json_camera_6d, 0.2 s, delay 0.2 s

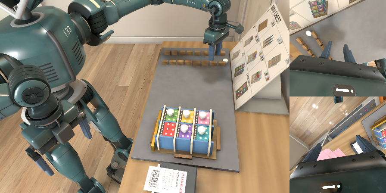R -183 132 551, 11 73 68, 60 -60 54, 110. L 298 -176 972, 12 73 67, -72 53 -45, 37. Base. Camera 706, -11 -73 -68
{"right": {"position": [-0.183, 0.132, 0.551], "rotation": [-0.793, -0.344, 0.502, 0.598, -0.596, 0.536], "gripper": 0.110}, "left": {"position": [0.298, -0.176, 0.972], "rotation": [0.684, 0.428, -0.591, -0.719, 0.529, -0.450], "gripper": 0.037}, "base": [0.000, 0.000, 0.000]}

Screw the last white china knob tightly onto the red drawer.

{"right": {"position": [-0.183, 0.132, 0.551], "rotation": [-0.793, -0.345, 0.502, 0.598, -0.596, 0.536], "gripper": 0.110}, "left": {"position": [0.342, -0.219, 1.009], "rotation": [0.993, -0.086, -0.080, -0.001, 0.675, -0.738], "gripper": 0.037}, "base": [0.000, 0.000, 0.000]}
